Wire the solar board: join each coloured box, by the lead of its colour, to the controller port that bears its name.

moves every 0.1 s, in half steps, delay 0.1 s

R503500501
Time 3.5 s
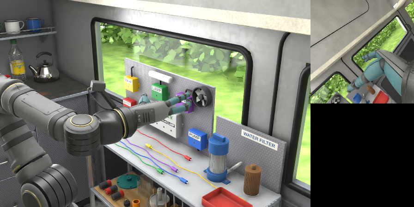C521 R505564432530500595595494470081t513490603i518589604m503590605e405566442

B501502499
B504508497
B508516493
B512525490
B515533487
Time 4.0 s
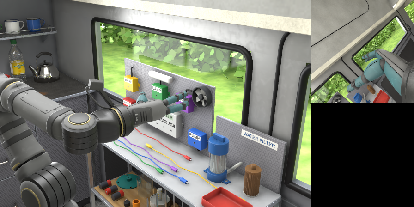C521 R504564435531500595595495469081t513490603i518589604m503590605e403566446

B519540484
B522546480
B526552478
B528557476
B530561475
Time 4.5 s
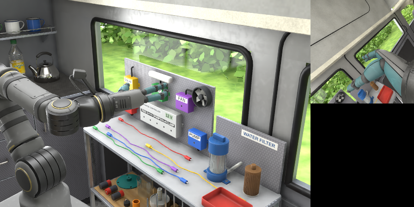C521 R493564452537500593593494463081t513490603i518589604m503590605e394566468

B531563474
B532565473
B532565472
B532565472
B532564473
